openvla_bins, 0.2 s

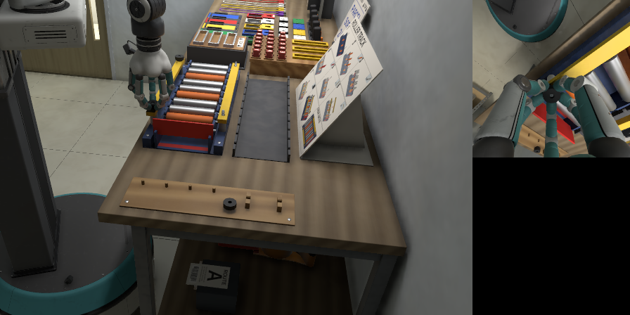R -221 -145 1133, -5 82 56, 98 14 -11, 23, tips 0 -20 146, 18 -6 145, 11 17 146, -11 16 146, -18 -6 145. Base. Camera 1425, 6 -82 -56

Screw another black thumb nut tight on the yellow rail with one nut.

128 128 128 124 188 170 14 128 129 127 127 128 127 127 126 126 129 126 126 129 129 127 128 128 128
